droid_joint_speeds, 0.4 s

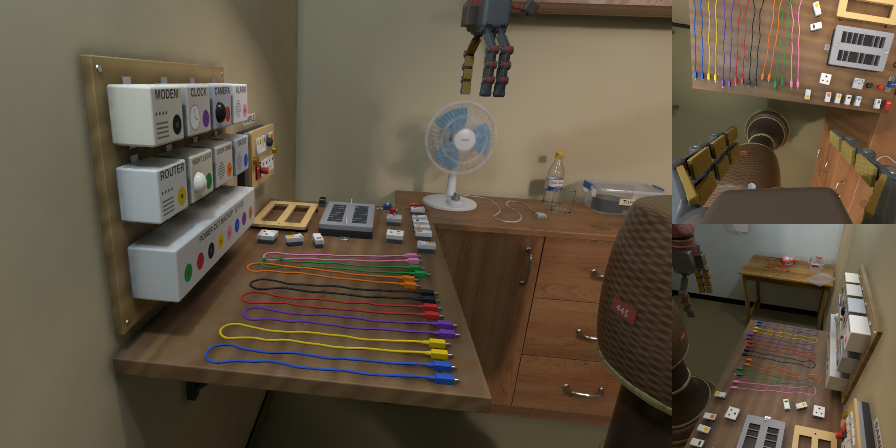R joints 28 -3 19 103 0 61 -28, 446 -225 385, 0 0 -100, 0 -100 0, 132. Torso joints 316. Base. Camera 798 692 405, -8 -95 -31, -100 7 4

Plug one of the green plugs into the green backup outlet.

[0.01, -0.02, 0.00, 0.02, 0.00, 0.00, -0.01, 0.00, 0.000, 0.173, -0.026, 0.447]
